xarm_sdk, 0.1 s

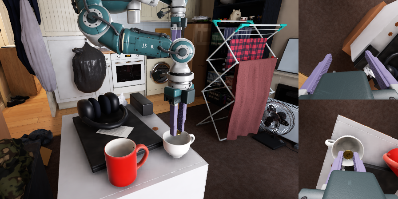R 340 -228 938, 0 0 -100, -48 -88 0, 23. L 241 145 1128, 0 0 -100, 0 -100 0, 80. Camera 425 -672 1214, -34 86 -37, 93 36 -1
right.set_servo_cartesian([339.8, -227.9, 938.1, -179.8, -0.1, -28.9])
right.set_gripper_position(244)
left.set_servo_cartesian([241.4, 144.9, 1128.3, 180.0, 0.0, 0.0])
left.set_gripper_position(850)

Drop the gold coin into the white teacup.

right.set_servo_cartesian([339.5, -227.4, 938.1, -179.8, -0.3, -29.1])
right.set_gripper_position(195)
left.set_servo_cartesian([241.4, 144.9, 1128.2, 180.0, 0.0, 0.0])
